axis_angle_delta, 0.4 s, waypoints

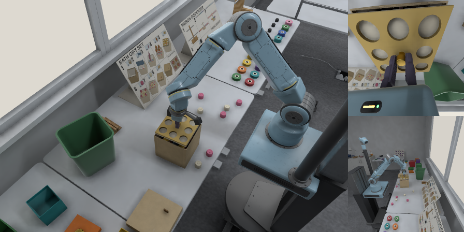R 462 273 204, 0 0 -100, -23 97 0, 18. Base. Camera 101 884 1093, 34 -55 -76, -85 -53 1

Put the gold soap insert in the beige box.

position: 0.0 0.0 -1.3; rotation: 0.04 -0.05 -1.00 0.2; gripper: 0.0
base: 0.0 0.0 0.0
